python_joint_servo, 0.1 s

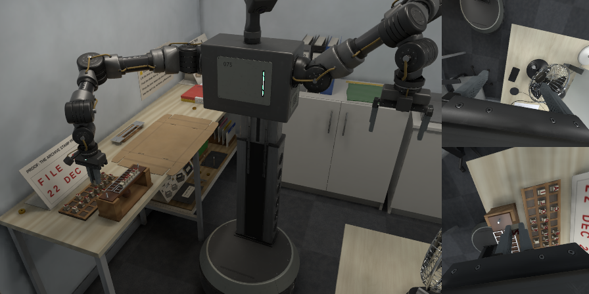R joints 92 54 -111 89 -71 1 -57, 519 -451 166, 1 -1 -100, 4 -100 1, 15. L joints -1 133 7 110 -77 41 118, 354 525 501, 0 0 -100, 0 100 0, 110. Torso joints 822. Base. Camera 1315 448 976, -77 -36 -52, -41 91 -2
right.servo_j([1.611, 0.937, -1.932, 1.555, -1.242, 0.019, -0.995])
right.gripper.move(0.015)
left.servo_j([-0.010, 2.315, 0.117, 1.929, -1.349, 0.723, 2.062])
left.gripper.move(0.110)
torso.move(0.822)
base.move(0.000, 0.000, 0.000)

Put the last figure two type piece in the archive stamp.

right.servo_j([1.589, 0.948, -1.926, 1.763, -1.238, -0.053, -0.809])
right.gripper.move(0.008)
left.servo_j([-0.012, 2.311, 0.117, 1.932, -1.346, 0.717, 2.067])
torso.move(0.824)
